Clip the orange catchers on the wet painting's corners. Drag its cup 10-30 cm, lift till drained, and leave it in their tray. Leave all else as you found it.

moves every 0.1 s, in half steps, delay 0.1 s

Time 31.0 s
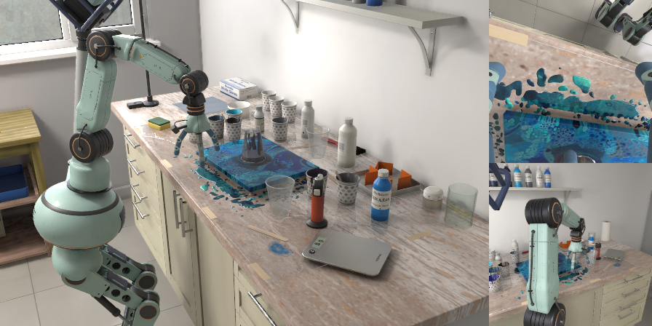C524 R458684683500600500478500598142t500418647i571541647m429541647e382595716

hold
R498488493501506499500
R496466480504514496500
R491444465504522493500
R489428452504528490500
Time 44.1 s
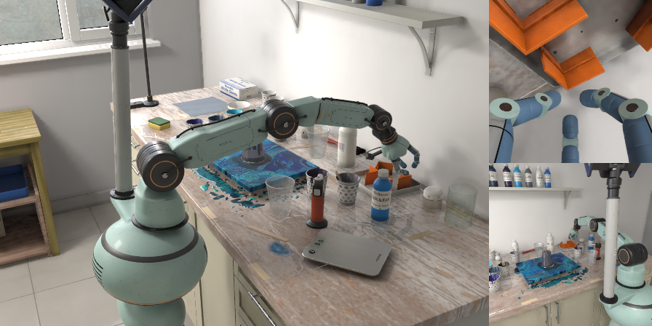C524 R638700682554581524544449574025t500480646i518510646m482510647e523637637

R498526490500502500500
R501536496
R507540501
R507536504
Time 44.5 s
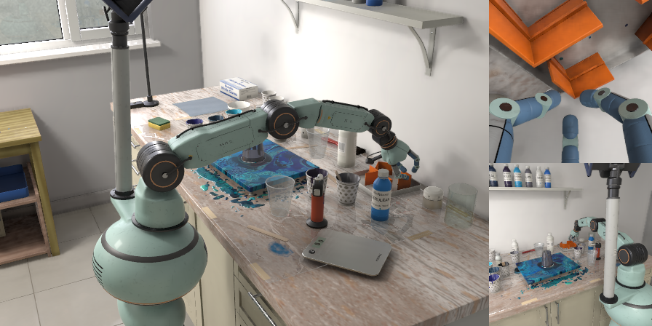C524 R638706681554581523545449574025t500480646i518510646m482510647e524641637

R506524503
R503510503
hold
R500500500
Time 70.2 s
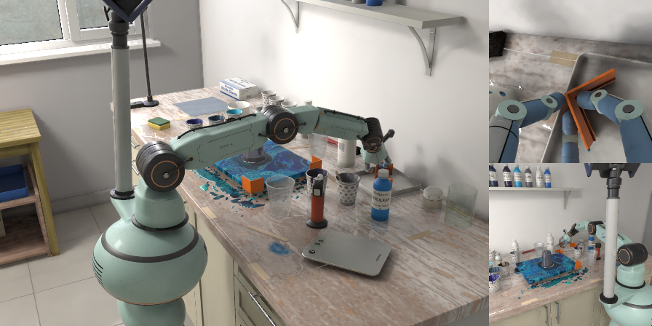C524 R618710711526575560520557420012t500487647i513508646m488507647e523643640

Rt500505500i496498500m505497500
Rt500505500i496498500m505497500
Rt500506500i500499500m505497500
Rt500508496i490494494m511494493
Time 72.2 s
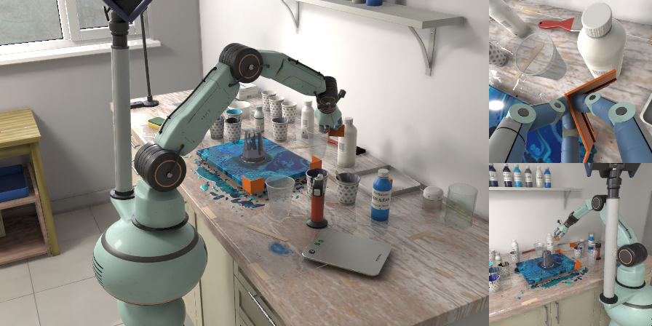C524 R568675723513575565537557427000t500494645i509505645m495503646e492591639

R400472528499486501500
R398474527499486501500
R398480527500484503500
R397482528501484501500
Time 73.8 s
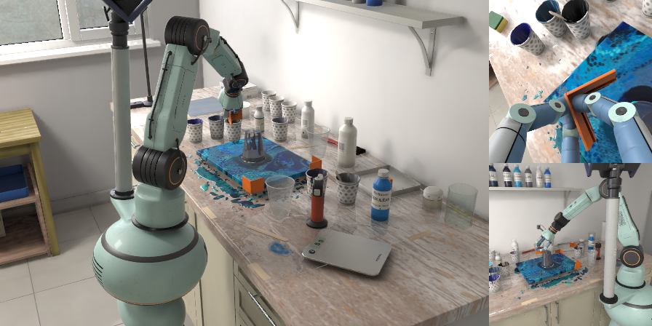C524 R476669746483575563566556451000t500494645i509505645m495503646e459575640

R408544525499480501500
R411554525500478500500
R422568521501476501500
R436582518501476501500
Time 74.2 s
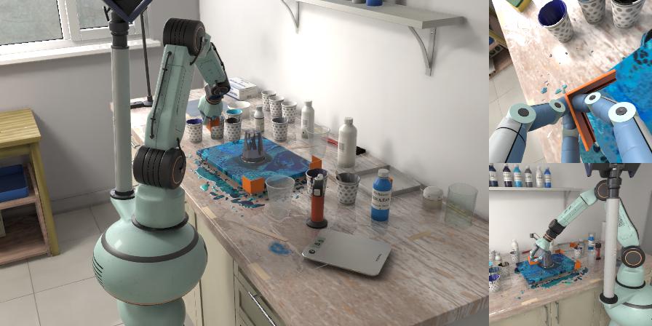C524 R458678751475576560572556460000t500494645i509505645m495503646e457577647

R457582512501480501500
R478572507500486500500
R492546503
R497520500
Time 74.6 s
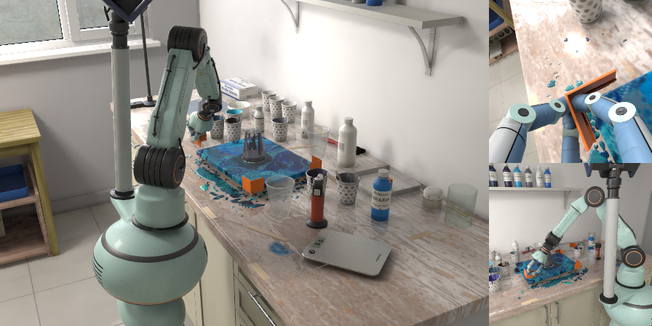C524 R447695753466575556577557471000t500494645i509505645m495503646e458585660

hold
hold
R500500500
R500506500497498500500
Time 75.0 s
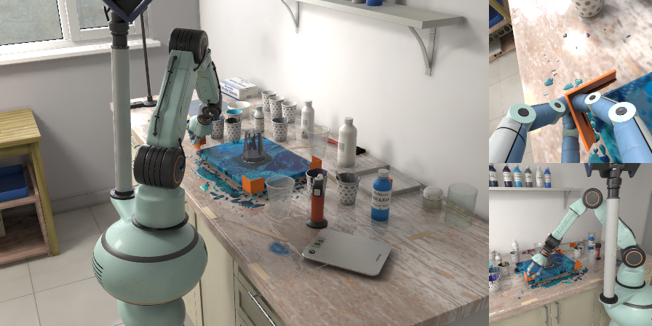C524 R447698753465575556577557471000t500494645i509505645m495503646e458586661

R497518500494498497500
R499524501493498496500
R501522501494500497500
R506518500496500499500
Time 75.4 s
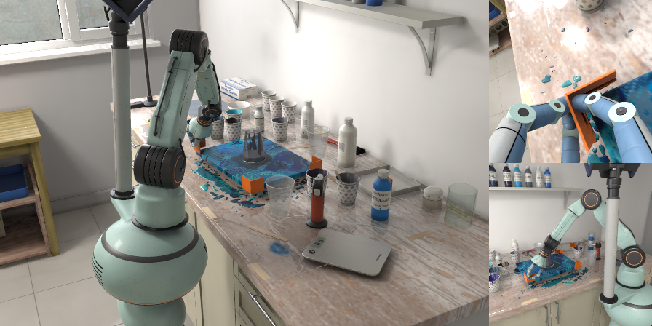C524 R447702754466578552578554470000t500494645i509505645m495503646e458589664

R510516498
R508516497
R504516498
R500516500
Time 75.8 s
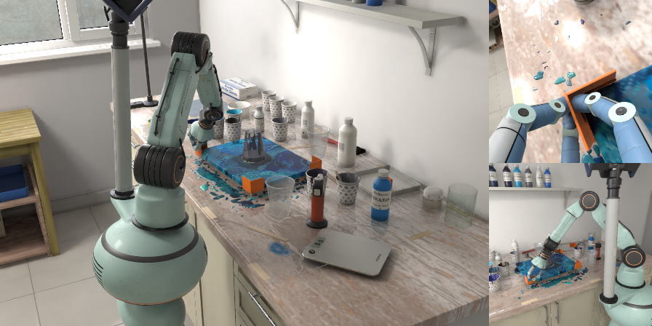C524 R448705753466579551579554469000t500494645i509505645m495503646e459590665

R499518501
R497522503i473485479
R496526504
R495528506
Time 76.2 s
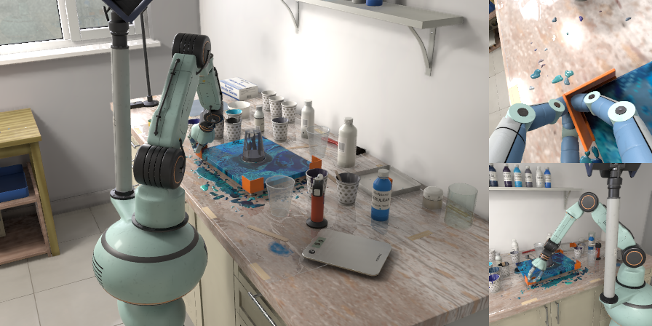C524 R448707753466578552579554470000t500493646i509503644m495502646e460592667

R495530506i473488481
R495530506m526487478
hold
R493526505
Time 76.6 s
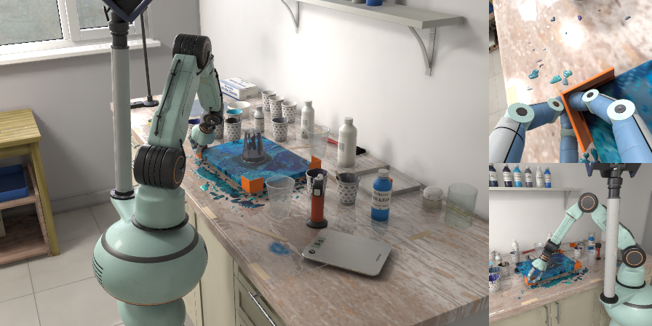C524 R448708753466578552578554470000t500492646i510500643m495500645e460592667

hold
hold
R496516502499500501500
R497506500
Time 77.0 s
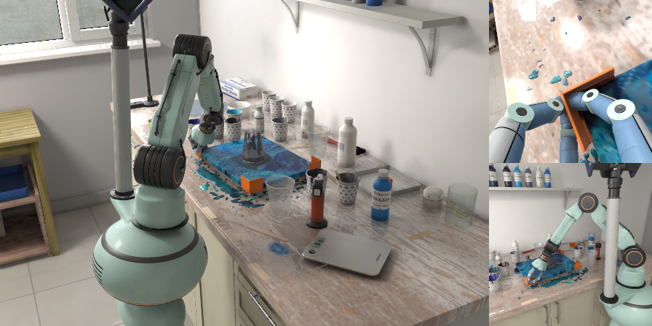C524 R448708753466578553578554470000t500492646i510500643m495500645e460592667

R497504500500498500500
R499504499
R500498497503500500500i473488481
R500494497
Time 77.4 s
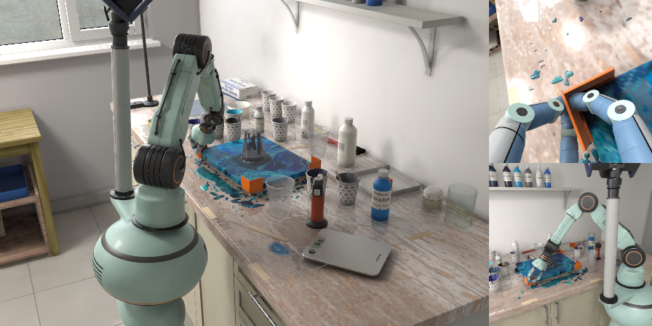C524 R448708753465578553578555470000t500492646i510501644m495501645e460592667

R501494499
hold
hold
hold
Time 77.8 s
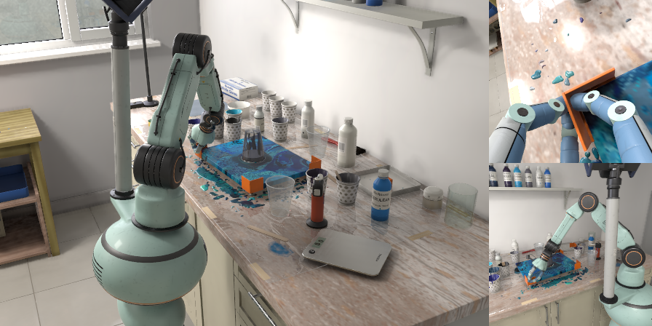C524 R448707753465577553578555471000t500493646i509503645m495502646e460591666

R500500500t500512493i485493491m515492490
R500502500t500499500i499500500m501500500
R500502500t500498500i502501500m498501500
Rt500496500i503502500m497502500
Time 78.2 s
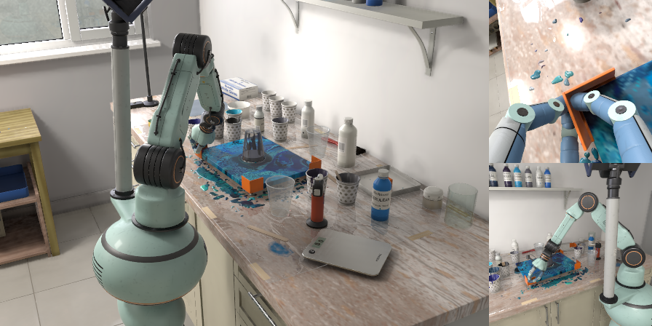C524 R448707753465577553578555471000t500492646i510503645m494502646e460591666

Rt500490499i509506500m490507499
Rt500489500i511509501m490507500
Rt500491500i507506501m491506500
Ri501502501m495504501
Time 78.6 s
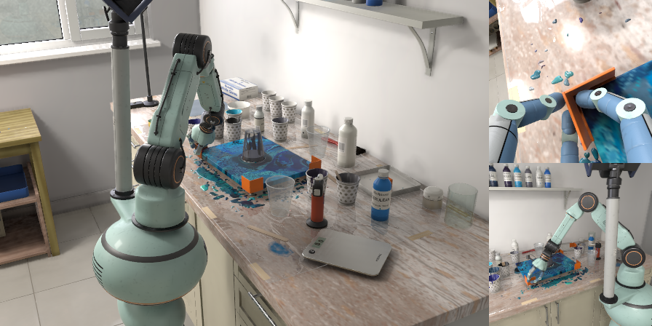C524 R448707753465577554578555471018t500483646i518508645m487507646e460591666

R501496499t500499501i497499501m498502501
R503472497t500501500
R510446492t500501500
R530428481i499500500
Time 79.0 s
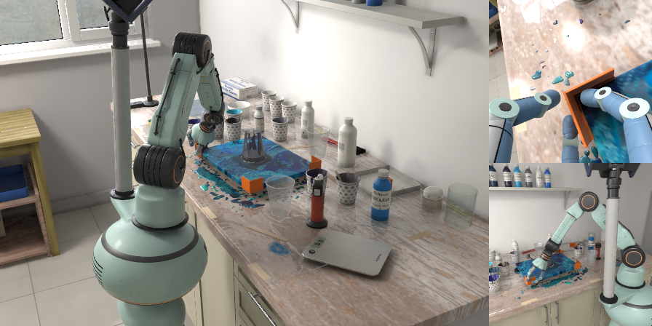C524 R449705753465577554578555471026t500479647i518510647m482510647e460590665

R552418472
R568420467499502499500
R573428466497504497500
R577432465496506496500
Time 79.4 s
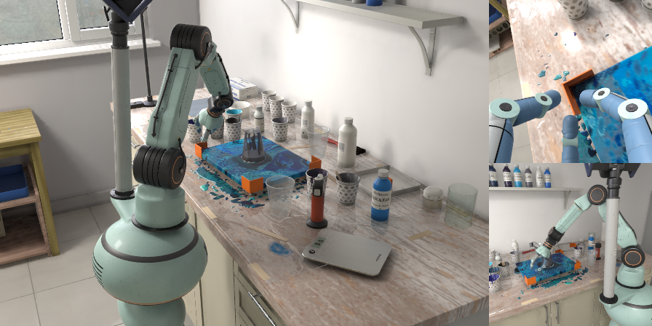C524 R459688747466577554578555470025t500480646i518510647m482510647e461581652

R581440460494508495500
R587450457494510495500
R591458458493512493500
R593466457491514492500
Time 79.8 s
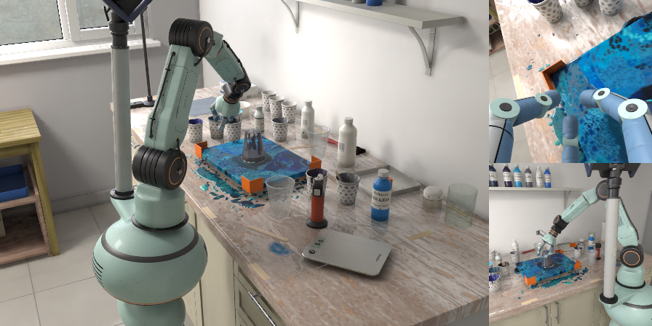C524 R477674739472580553578551464025t500480646i518510647m482510647e462576641

R594474455491514492500
R595482454491514492500
R598490454490516491500
R597496455491516489500
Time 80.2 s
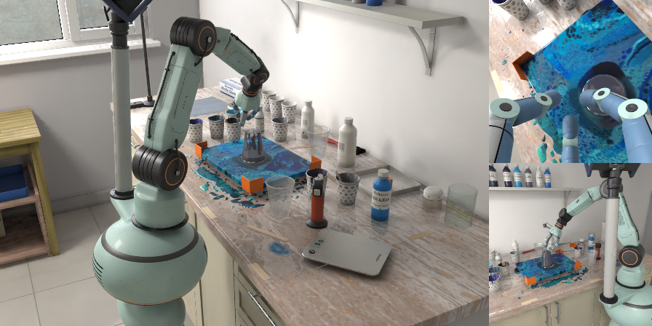C524 R498668729482584550576544453025t500480646i518510647m482510647e465574635

R598502454491516489500
R597508452490518491500
R598514454490518491500
R598518454491518489500
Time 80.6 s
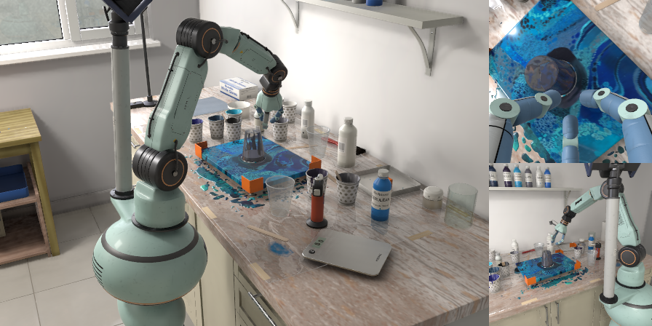C524 R520669718494589546572536441025t500480646i518510647m482510647e469575633

R597520455491518489500
R595524454489516488500
R594526455489516488500
R595528457491518489500
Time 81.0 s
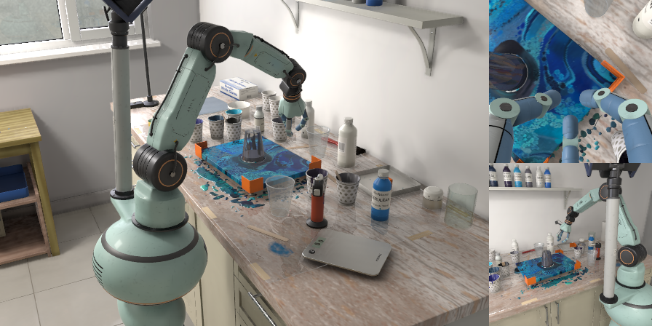C524 R542673708506592539566526430025t500480646i518510647m482510647e477579634

R593530457491516489500
R593534457491516489500
R593534457492516490500
R591536455491516492500
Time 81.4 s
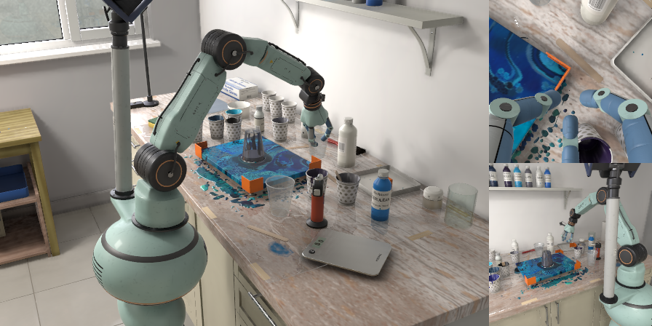C524 R563680698518593532558516420025t500480646i518510647m482510647e486585635

R594538455491514492500
R594538455492514490500
R594538455492514490500
R593536457494512492500
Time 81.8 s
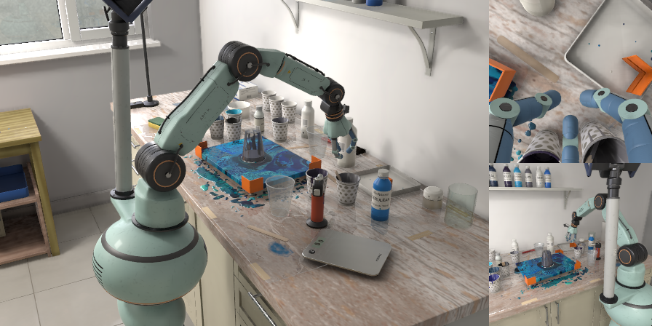C524 R587688687527594523549507413025t500480646i518510647m482510647e501597636

R593536457494510492500
R595534454495508493500
R593532457497506495500
R575526465498504496500
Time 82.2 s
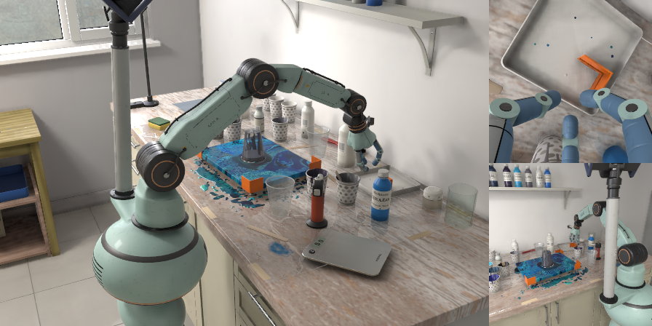C524 R605695678532593517543502410025t500480646i518510647m482510647e510608635

R555518474
R530506487500502497500
hold
hold
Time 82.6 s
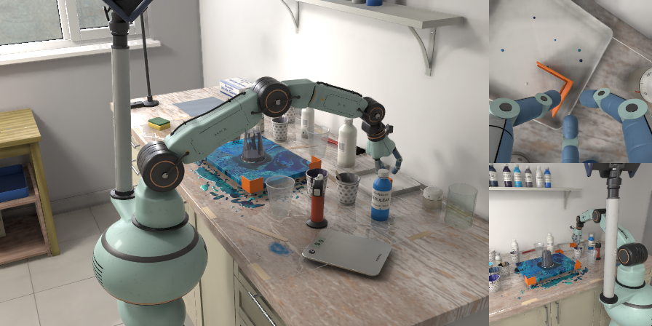C524 R618699672533593516541501409025t500480646i518510647m482510647e518619634

R499500501
R500502500
R502514504499502499500
R505526507497504500500
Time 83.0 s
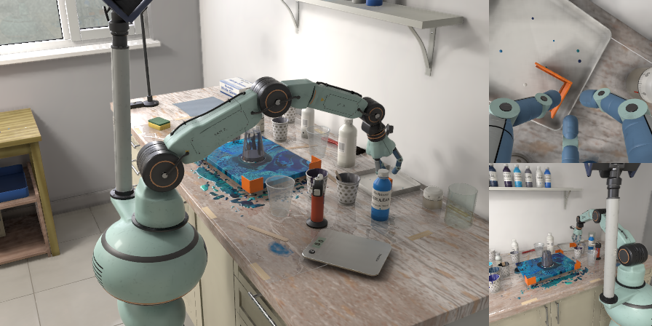C524 R618699672534593516541501409025t500480646i518510647m482510647e518619634

R506538508
R509542505
R509536502
R507524501
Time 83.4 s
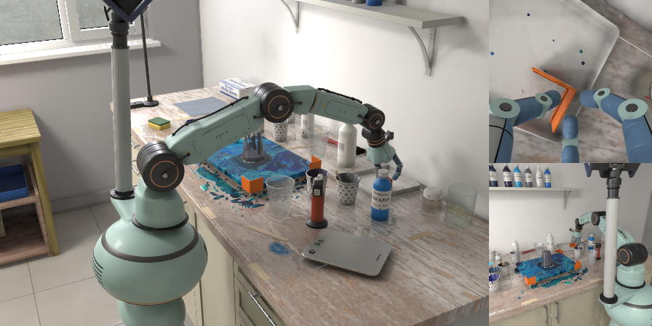C524 R619707673534593514539499408025t500480646i518510647m482510647e520625635

hold
hold
R500500500
hold
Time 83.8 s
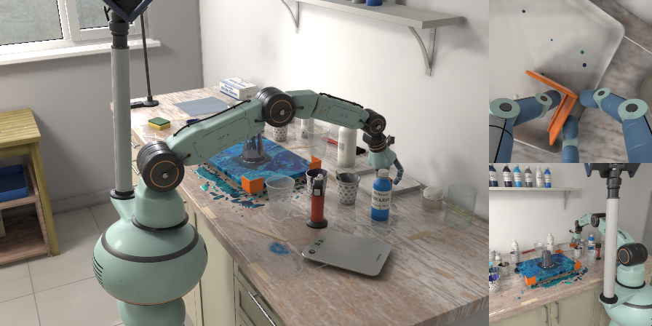C524 R620710673534593514539499408025t500480646i518510647m482510647e521627636

Rt500505500i495497500m505497500
hold
Rt500505500i495497500m505497500
Rt500505500i495497500m505497500
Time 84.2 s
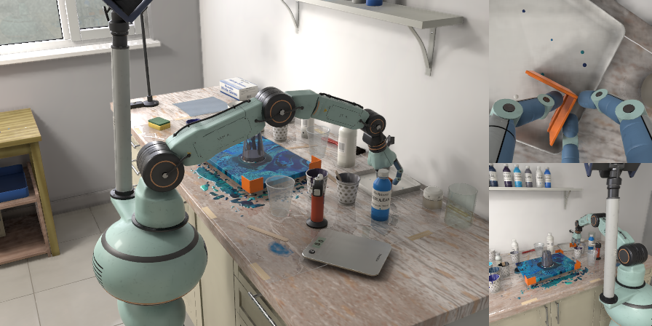C524 R620710674534593514539499408018t500483647i515508647m485509647e521627636

Rt500505500i495497500m505497500
Rt500505500i495497499m505497499
Rt500505500i495497499m506497499
Rt500500499i499499500
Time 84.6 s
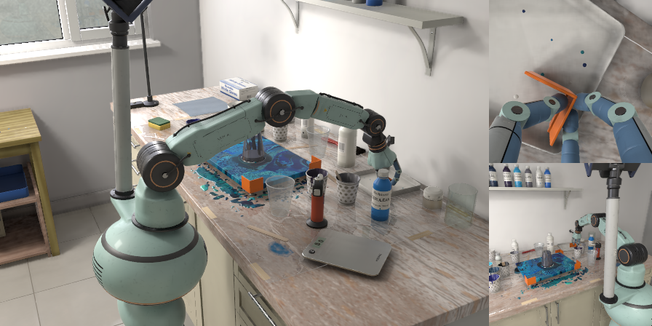C524 R620710674534593514539499408007t500488647i510506647m490506647e521627636

Rt500499499m505497499
Rt500506497i493496496m506496496
Rt500516492i483490488m514491489
Rt500524487i474485479m523486481
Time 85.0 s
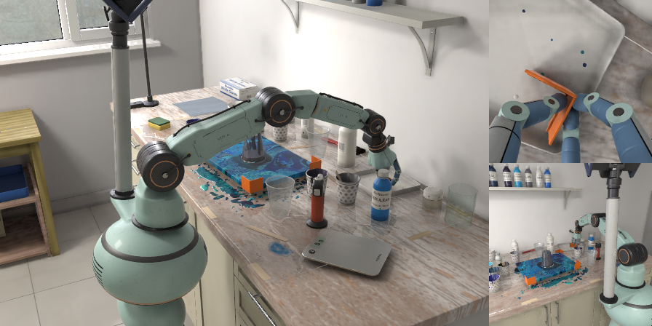C524 R620710673534593514539499408003t500488647i508505647m494504647e521627636

R500494500t500524485i473483477m525484478
R499472501t500523486i474483478m524484479
R495450506501498499500
R473446527500484500500
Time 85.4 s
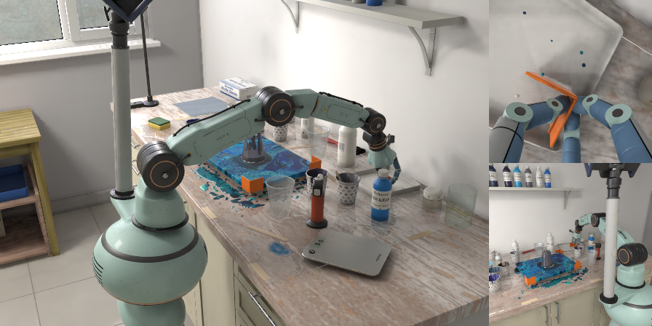C524 R620706674534593514539500408000t500492646i506505645m495505645e519624636

R452454548500470500500
R441464560500464500500
R438474560499464501500
R437478561499464501500
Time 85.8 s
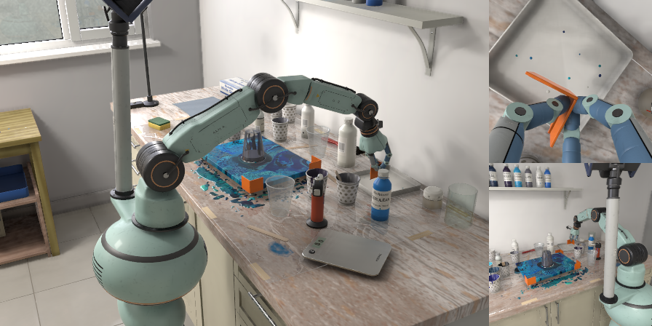C524 R611697682532593520555499417000t500492646i506505646m495505645e515616637

R440482561501464501500
R440484561501464501500i475482479m523483480
R440484561501462501500
R440484561500462500500
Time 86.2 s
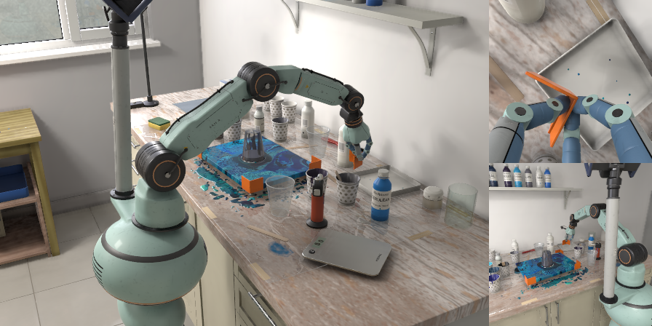C524 R597693696525593528576499435000t500492646i506504646m495505645e508608641

R441486560499464501500
R438486563500464503500
R440488561501464501500
R440490561500464500500
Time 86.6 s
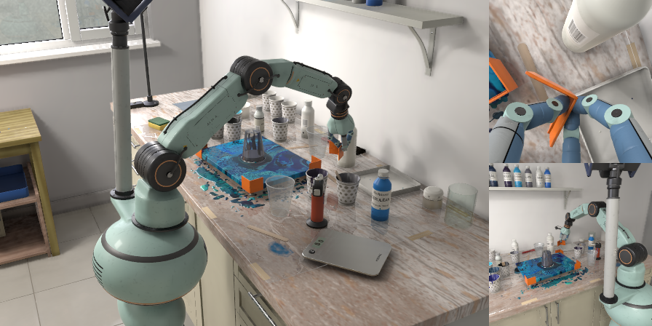C524 R584690710516593533591499459000t500491646i506504646m495504645e504605645

R440490561500464500500
R440490561501464501500
R440490561501462501500
R441492560500464500500i476482478m523482480
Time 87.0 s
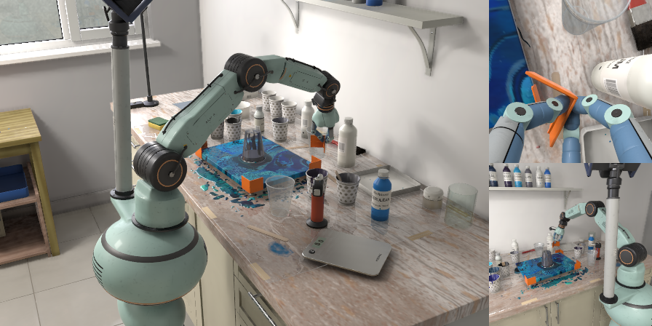C524 R570687724506593537599499485000t500491646i506504646m495504645e500605650

R440494561500464500500
R438496563500462503500
R440496561500464503500
R441498563500464500500
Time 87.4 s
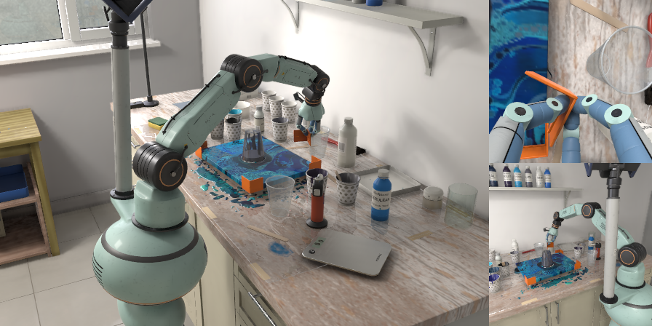C524 R556686737495593537599500514000t500491646i506504646m495504645e497607657

R438500563500464500500
R440502561501464501500
R442506558501464501500
R453514549500472500500
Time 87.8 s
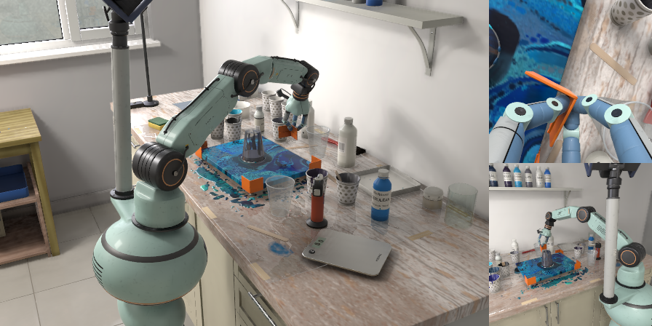C524 R542686750485593534592500540000t500491646i506504646m495504645e494614665

R465518536500480500500i476481478m522482480
R481514518
R496506504501496501500
hold
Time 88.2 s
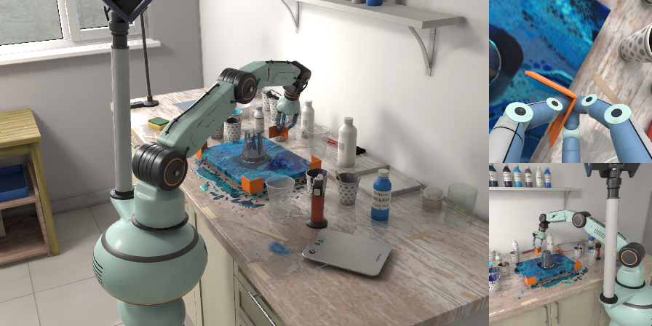C524 R534689758480593531584500554000t500491646i506504646m495504645e493621671

hold
hold
B500503500
Rt501523485i477481478m521482481 B500508500
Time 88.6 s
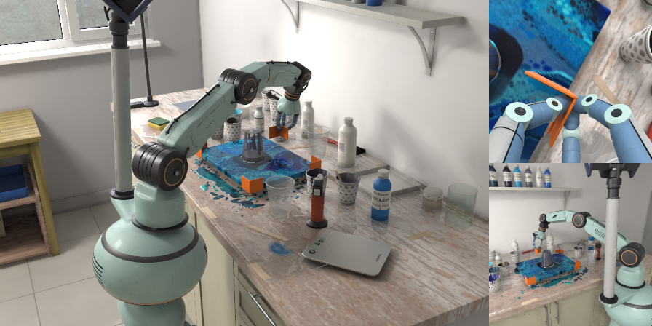C524 R534689758480593532584500555000t500491646i506504646m495504645e493621671

B499515499
B499520499
B499525499
B499529498
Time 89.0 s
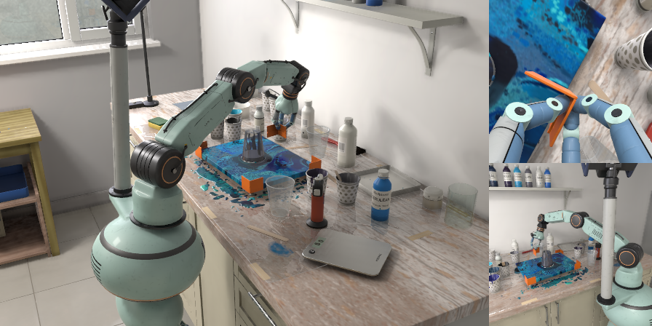C524 R532689763480593532584500555000t500491646i506504646m495504645e491621676

B499532498
B499534498
R499500501 B498535498
B498535498
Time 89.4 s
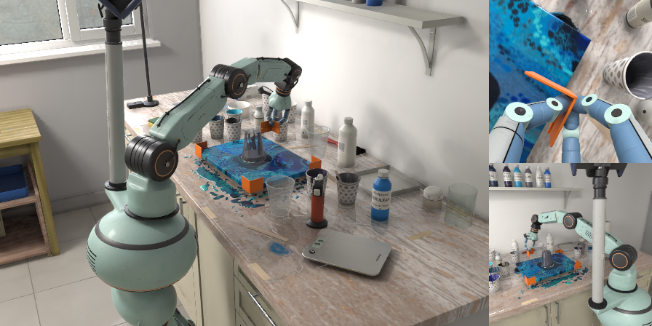C524 R525689776480593532584500554000t500491646i506504646m495504645e483621691

B499534498
B499532498
Rm520482482 B499530499
B499525499
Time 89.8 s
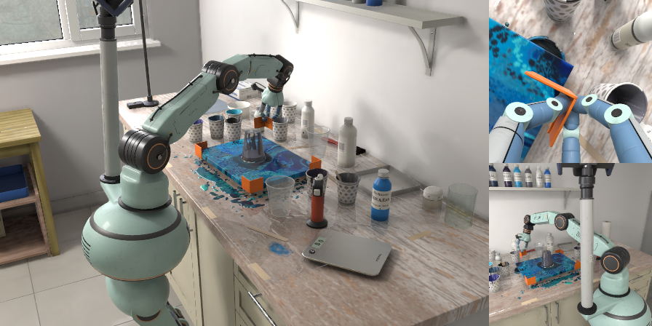C524 R519689789480593532584500554000t500491646i506504646m495504645e476621703

B499520499
B499515499
B500509499
hold
